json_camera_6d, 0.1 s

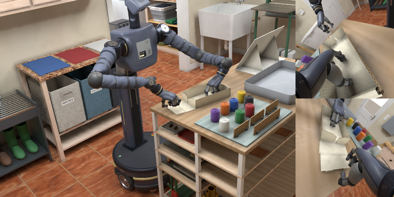R 147 53 1945, 18 84 51, 98 -12 -15, 26, tips 16 18 106, 16 75 107, 6 43 74, -10 40 66, -22 39 60. L 424 -27 2084, 9 89 44, 87 -29 41, 65, tips 15 -5 124, 24 -82 124, 6 -87 124, -10 -40 65, -21 -39 59. Base. Camera 973, -9 -89 -45
{"right": {"position": [0.147, 0.053, 1.945], "rotation": [0.070, -0.523, 0.849, 0.981, -0.119, -0.154], "gripper": 0.026, "thumb": [0.016, 0.018, 0.106], "index": [0.016, 0.075, 0.107], "middle": [0.006, 0.043, 0.074], "ring": [-0.010, 0.040, 0.066], "little": [-0.022, 0.039, 0.060]}, "left": {"position": [0.424, -0.027, 2.084], "rotation": [-0.491, -0.343, 0.801, 0.866, -0.289, 0.407], "gripper": 0.065, "thumb": [0.015, -0.005, 0.124], "index": [0.024, -0.082, 0.124], "middle": [0.006, -0.087, 0.124], "ring": [-0.010, -0.040, 0.065], "little": [-0.021, -0.039, 0.059]}, "base": [0.000, 0.000, 0.000]}

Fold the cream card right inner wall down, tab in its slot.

{"right": {"position": [0.159, 0.060, 1.946], "rotation": [-0.029, -0.469, 0.883, 0.987, -0.151, -0.048], "gripper": 0.026, "thumb": [0.017, 0.019, 0.106], "index": [0.016, 0.075, 0.108], "middle": [0.006, 0.044, 0.075], "ring": [-0.010, 0.040, 0.066], "little": [-0.021, 0.038, 0.060]}, "left": {"position": [0.428, -0.007, 2.097], "rotation": [-0.493, -0.356, 0.794, 0.865, -0.293, 0.407], "gripper": 0.062, "thumb": [0.015, -0.009, 0.124], "index": [0.024, -0.086, 0.125], "middle": [0.006, -0.086, 0.125], "ring": [-0.010, -0.040, 0.065], "little": [-0.021, -0.039, 0.058]}, "base": [0.000, 0.000, 0.000]}
